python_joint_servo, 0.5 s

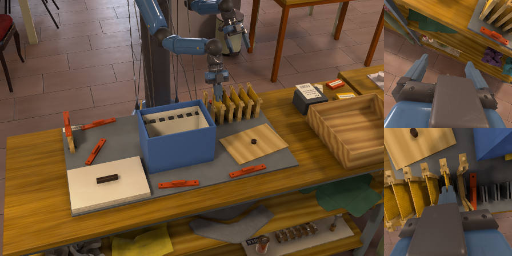R joints -16 27 82 -13 -87 29, 664 -105 117, 42 -11 -90, -27 -96 0, 2. L joints 0 -28 142 0 -74 0, 392 216 142, 64 0 -77, 0 -100 0, 94. Torso joints 692. Base. Camera 1831 -1006 1200, -64 42 -65, 53 85 2
right.servo_j([-0.271, 0.469, 1.437, -0.225, -1.513, 0.508])
right.gripper.move(0.002)
left.servo_j([0.001, -0.488, 2.477, 0.001, -1.290, -0.001])
left.gripper.move(0.094)
torso.move(0.692)
base.move(0.000, 0.000, 0.000)

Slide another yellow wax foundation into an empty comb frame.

right.servo_j([-0.272, 0.468, 1.439, -0.225, -1.514, 0.508])
right.gripper.move(0.014)
